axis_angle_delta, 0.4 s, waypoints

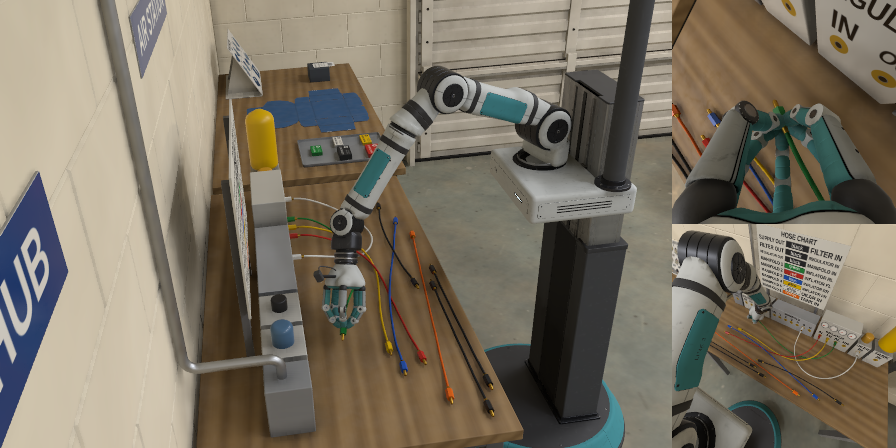R 666 302 63, 15 54 -83, -19 -81 -56, 7, tips 0 -11 140, 11 -5 143, 9 8 142, -8 8 141, -11 -5 143. Base. Camera 805 1659 1118, -9 -87 -49, -99 13 -5

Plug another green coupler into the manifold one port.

position: -0.9 -3.4 3.0; rotation: -0.38 -0.12 -0.92 21.6; gripper: 1.3; thumb: 0.0 1.5 -1.1; index: -3.1 1.1 -2.7; middle: -2.1 -2.3 -2.6; ring: 1.9 -2.2 -2.4; little: 3.0 1.2 -2.7
base: 0.0 0.0 0.0
